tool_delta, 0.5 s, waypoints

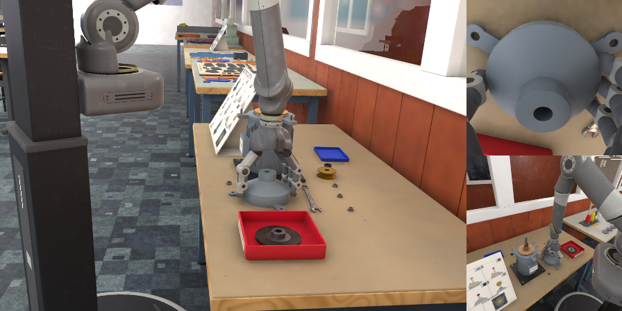R 110 454 1142, 0 100 0, 93 0 36, 125, tips 0 -76 177, 30 66 179, 0 72 178, -30 65 179. Base. Camera 488, 1 31 95, 100 -4 0

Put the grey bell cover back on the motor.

R500500453500500499485t500528502i500486500m500478501r500488500 B500500500
